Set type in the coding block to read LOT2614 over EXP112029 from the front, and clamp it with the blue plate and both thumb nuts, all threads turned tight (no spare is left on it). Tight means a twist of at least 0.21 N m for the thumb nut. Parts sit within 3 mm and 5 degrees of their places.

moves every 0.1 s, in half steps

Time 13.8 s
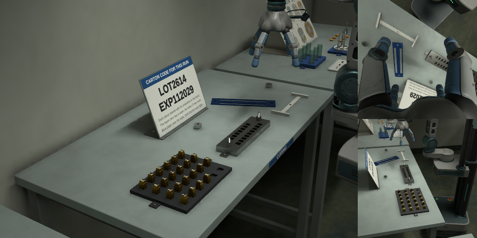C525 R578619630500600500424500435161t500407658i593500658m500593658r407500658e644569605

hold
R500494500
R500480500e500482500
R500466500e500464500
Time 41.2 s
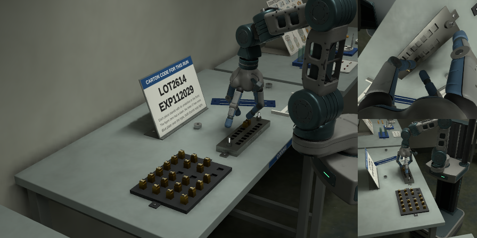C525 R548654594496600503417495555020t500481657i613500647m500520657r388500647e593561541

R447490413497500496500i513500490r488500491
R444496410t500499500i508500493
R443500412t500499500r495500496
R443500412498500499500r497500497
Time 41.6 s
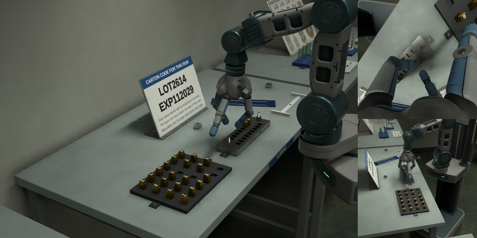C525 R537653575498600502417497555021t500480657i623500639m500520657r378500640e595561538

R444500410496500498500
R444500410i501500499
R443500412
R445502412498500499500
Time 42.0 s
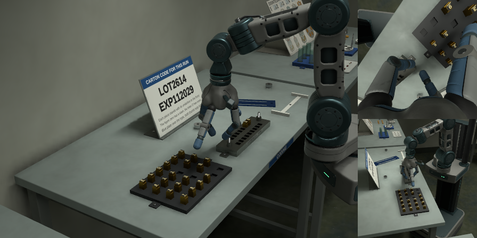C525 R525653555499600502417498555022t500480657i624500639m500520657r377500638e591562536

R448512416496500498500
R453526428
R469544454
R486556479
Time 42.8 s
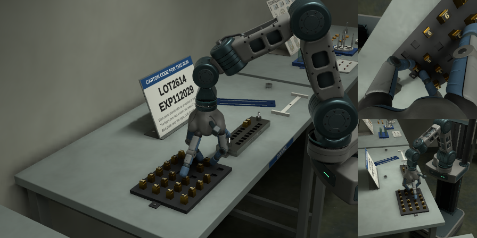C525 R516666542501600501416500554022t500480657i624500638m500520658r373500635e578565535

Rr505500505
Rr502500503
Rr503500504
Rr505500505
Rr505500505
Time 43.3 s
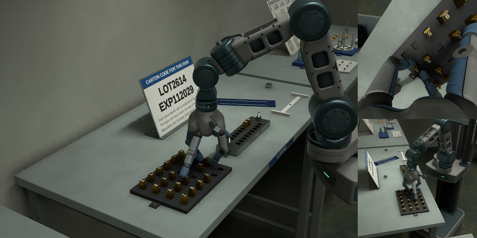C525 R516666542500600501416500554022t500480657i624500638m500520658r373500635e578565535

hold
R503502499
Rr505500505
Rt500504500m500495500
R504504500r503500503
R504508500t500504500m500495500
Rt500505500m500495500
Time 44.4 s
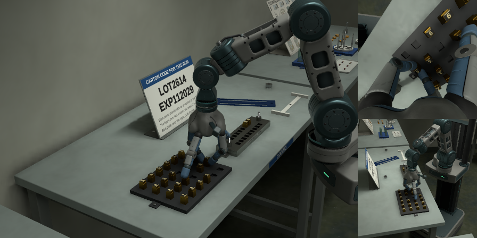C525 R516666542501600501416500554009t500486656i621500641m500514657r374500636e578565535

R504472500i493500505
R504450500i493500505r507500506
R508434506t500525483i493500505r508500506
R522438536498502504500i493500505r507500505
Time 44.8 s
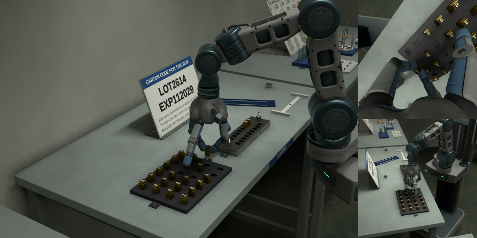C525 R518655543499600500416499555009t500486656i612500647m500514657r383500644e583563535

R540454567499502506500i493500505r507500505
R555476588500502509500i493500505r507500505
R560492595499500511500i493500504m500460467r507500505
R561500597500500509500i493500504r507500505
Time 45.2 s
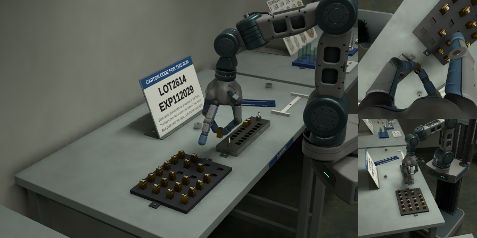C525 R529651562492600499417494555009t500486656i604500653m500514657r390500649e596561536

R561500597500500509500i496500502r507500504
R562500596500500509500i496500502r507500504
R562500596500500509500i496500502r507500504
R561502597500502509500r507500504
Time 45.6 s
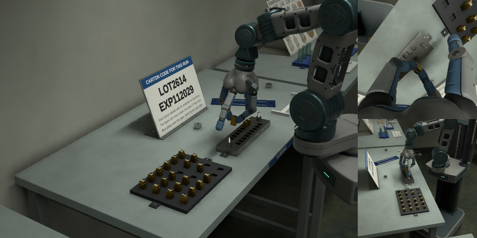C525 R542651582484599498417488555009t500486656i600500655m500514657r398500654e599562534

R557508591500502509500
R546530570501500507500
R529550546
R513548520
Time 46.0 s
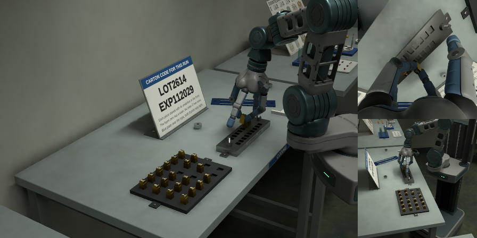C525 R550658595480598498418484555009t500486656i598500656m500514657r402500656e593562539

R504532506
R501516498
Rt500523485i498500500m500462470r501500500
Rt500518490i497500501m500469478r502500501
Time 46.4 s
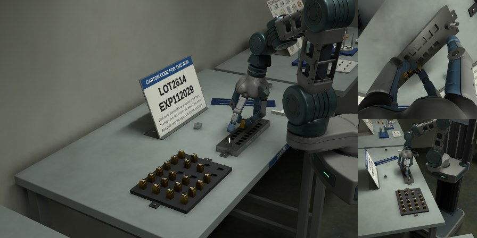C525 R550661595480598499418484555009t500486656i597500656m500514657r402500656e592562541

R500498500t500513494i495500502m500476485r504500501
Rt500510495i497500501m500480488
Rt500512493i499500500m500478486r501500500
Rt500516491i502500499m500474483
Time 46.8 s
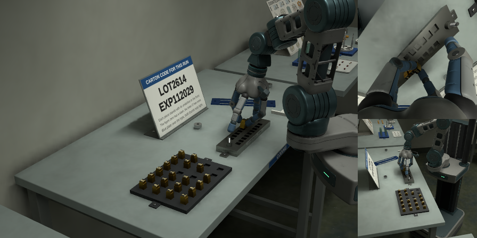C525 R550661595480598499418484555010t500485656i594500657m500514657r405500656e592562541

Rt500519489m500470479r499500500
Rt500521487m500466475r499500500
Rt500524485m500463471
Rt500519489m500469478
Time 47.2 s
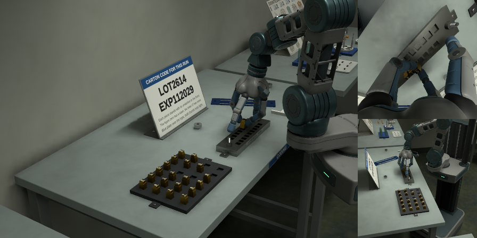C525 R550661595480598499418484555009t500485656i596500656m500514657r403500656e592562541

R499504502t500516491m500473482r501500500
R498510504499500497500t500511495i499500501m500480488
R500508504i500500501
R504504502t500514492i501500500m500476484r499500500
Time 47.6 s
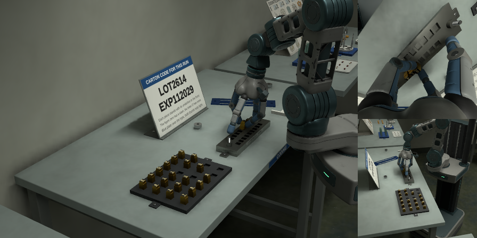C525 R550663596481598498418485555010t500485657i596500657m500514657r404500656e592562543

R504500500501500498500t500512494m500480488r499500500
R504500500502500496500
R500502500502500487500t500515492m500476484
R494504499503502481500t500512494m500480488
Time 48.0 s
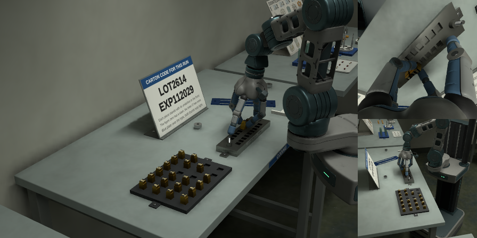C525 R550663596487599500417489555010t500485657i597500656m500514657r403500656e592562543

R490508497504502478500t500515492m500476485
R490510497505500480500t500514493i499500500m500477486r501500500e479500514
R494506499504500488500t500512494m500480488
hold
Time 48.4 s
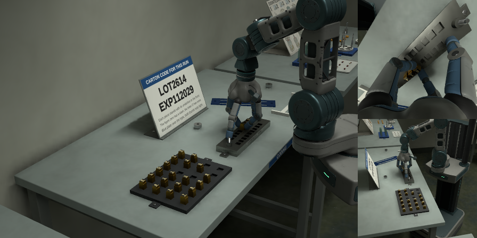C525 R549664595498600502417497555010t500485657i596500656m500514657r404500656e589561546

Ri501500500r499500500
hold
R498500499t500509496m500485492
Rt500503499i499500500m500495498r501500500
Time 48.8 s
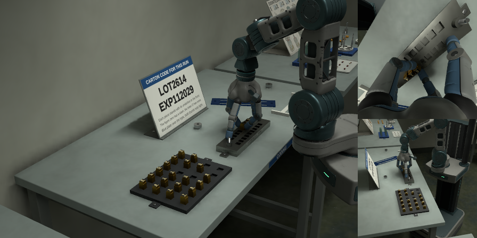C525 R549664596498600502417497555011t500484657i597500656m500514657r403500656e589561546

R500502500t500499500m500501500
Rt500497500m500503500
Rt500497499m500503499
R500492500
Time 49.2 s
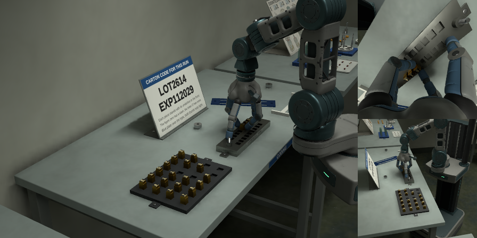C525 R549665596498600502417497555017t500481657i596500656m500517657r404500656e589561546

R500476500
R495454493i509500495m500502500r491500495
R484442483t500499501i518500490m500502501r482500490
R460456455498500499500i518500490m500502501
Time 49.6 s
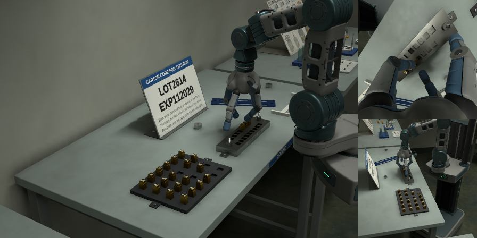C525 R547655593498600503417497555020t500480657i606500651m500519657r394500651e592561542

R439478430i515500490r481500488
R427494417i512500491r487500490
R424498415498500499500i510500492m500501500r490500492
R424500415
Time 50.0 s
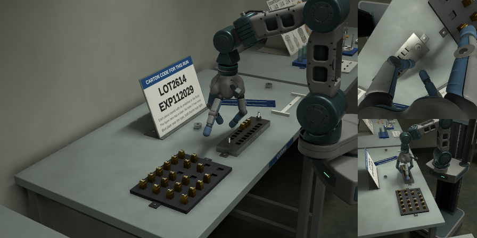C525 R531653576499600502417499556021t500480657i621500641m500520657r378500640e590561541

R424502415i504500496r497500497
R426502416497498501500
R426502416i501500499
R426508419497500501500
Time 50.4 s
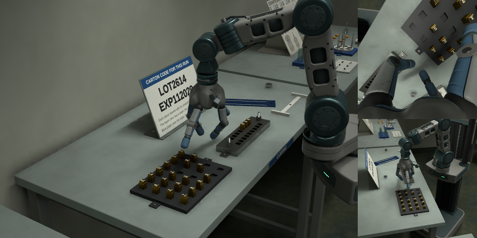C525 R516654558500600501417499555022t500480657i624500638m500520657r376500638e582563540

R434518427497500501500
R453540450
R477560475
R492554494
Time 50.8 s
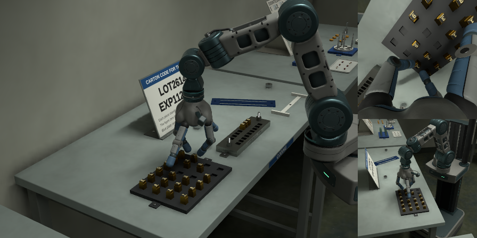C525 R507663548500600500417500555022t500480657i624500638m500520657r376500638e572566538

R500536500
R501516503
hold
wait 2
R500500500
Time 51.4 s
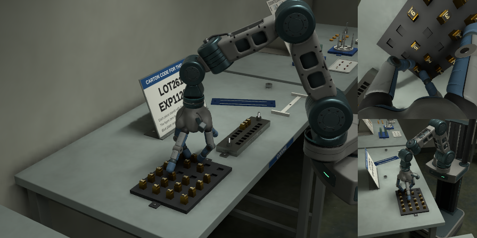C525 R507666548500600500417500555022t500480657i624500638m500520657r376500638e571567539

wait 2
R500502500t500505500m500496500
R499504502
Rt500505500m500496500
Rt500505500m500495500
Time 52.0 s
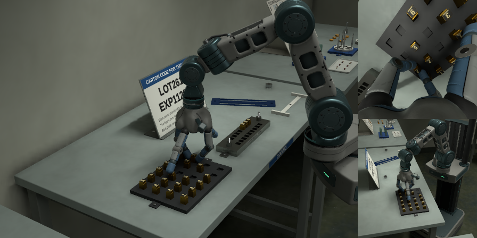C525 R507667548500600500417500555014t500484658i624500638m500517658r376500638e570567539

R500498500t500501500m500499500
R500496500t500511494i497500503m500483491r502500501
R500486500t500521486i493500506m500468477r505500504
R500472500t500527480m500459466r507500506
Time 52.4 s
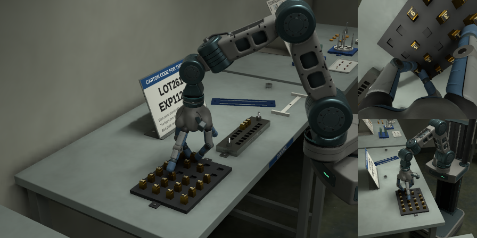C525 R507664548500600500417500555010t500487656i620500641m500515657r379500640e571567539

R502454501i493500506m500460467r507500505
R504442504t500526482i493500505r507500505
R522442527502500496500i493500505m500460468r507500505
R544452551503500495500t500525483i493500505r507500505
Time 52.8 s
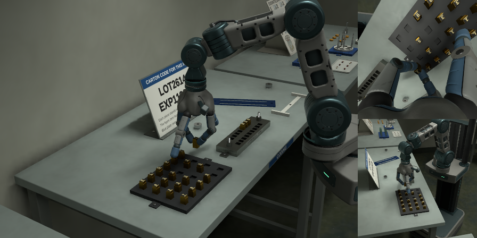C525 R510653552501600501417500555009t500487656i612500648m500515657r387500647e576565539

R562472569502500492500i493500505r507500505
R570490575502500492500i493500505m500460467r507500505
R570500579504500493500i494500504r507500504
R572500580504500491500i498500501r508500504e523496503
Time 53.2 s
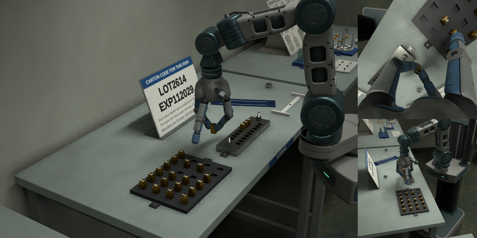C525 R525651568505600502417503555009t500487656i605500653m500515657r395500652e584562541

R573500578504500491500
R573502578504500491500r506500503
R572504580504500491500i498500501
R567512576503500490500
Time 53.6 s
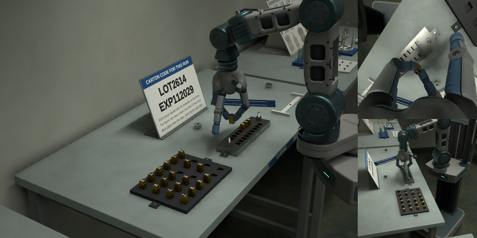C525 R540651585511599504417506555009t500487656i605500653m500515657r402500655e588562543

R551532554504500493500
R531550533i497500501
R513546515
R504530506501500498500
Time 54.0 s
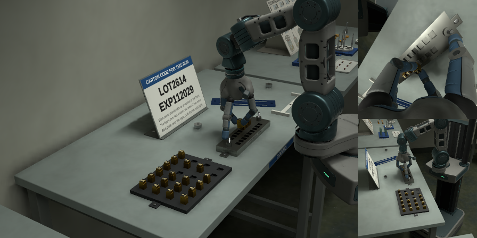C525 R546660591513599505417508555009t500487656i601500654m500515657r402500656e586562546

R500514500t500525484i496500502m500459467
hold
hold
R500500500
hold
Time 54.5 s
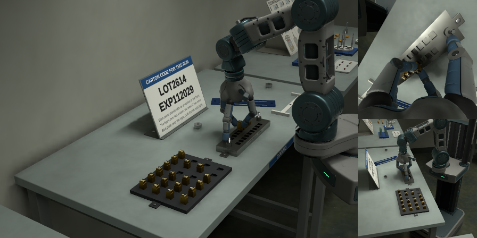C525 R546661591513599506417508555009t500487656i598500656m500515657r402500656e585562547

hold
hold
R500504500502500501500
R500510500
R498508499502498501500
